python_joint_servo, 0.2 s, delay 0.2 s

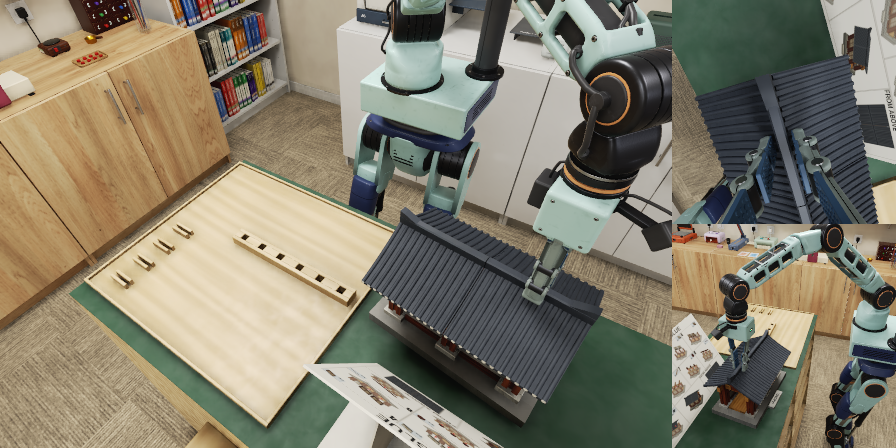R joints -33 45 21 69 -15 69 -30, 467 425 218, 0 0 -100, 99 -11 0, 22. Torso joints 433. Base. Camera 880 407 691, -54 -43 -72, -57 82 -6
arm.servo_j([-0.570, 0.779, 0.359, 1.197, -0.267, 1.208, -0.531])
arm.gripper.move(0.022)
torso.move(0.433)
base.move(0.000, 0.000, 0.000)

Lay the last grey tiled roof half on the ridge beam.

arm.servo_j([-0.567, 0.762, 0.362, 1.195, -0.263, 1.226, -0.533])
arm.gripper.move(0.028)
